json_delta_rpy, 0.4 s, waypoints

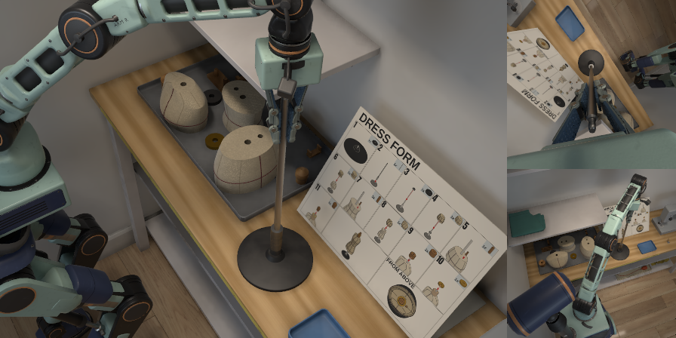R 425 -429 407, -1 0 -100, -92 39 1, 13. Base. Camera -49 -1024 1168, 38 54 -75, 83 -56 1

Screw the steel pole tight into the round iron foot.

{"arm": {"position": {"x": 0.5, "y": 0.4, "z": 0.3}, "rotation": {"roll": 0.0, "pitch": 0.0, "yaw": -11.0}, "grip": 0.00}, "base": {"forward": 0.6, "left": 0.6, "turn_left": 0.0}}
